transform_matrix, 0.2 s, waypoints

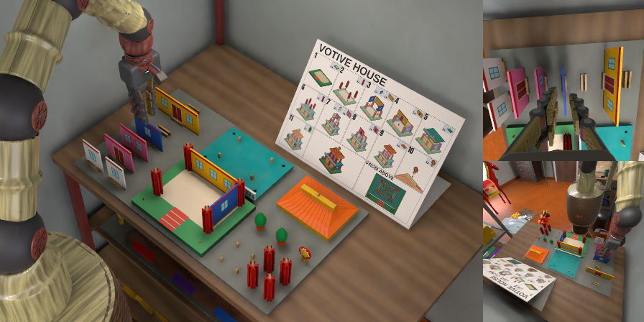R 602 253 128, 0 0 -100, 100 -9 0, 20. Base. Camera -306 -777 1461, 52 41 -75, 62 -78 0
matrix: 0.085 0.996 -0.005 0.602 0.996 -0.085 -0.003 0.253 -0.003 -0.005 -1.000 0.128; gripper: 0.020
base: 0.000 0.000 0.000

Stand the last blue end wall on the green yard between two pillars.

matrix: 0.068 0.998 0.001 0.603 0.998 -0.068 0.002 0.256 0.002 0.000 -1.000 0.116
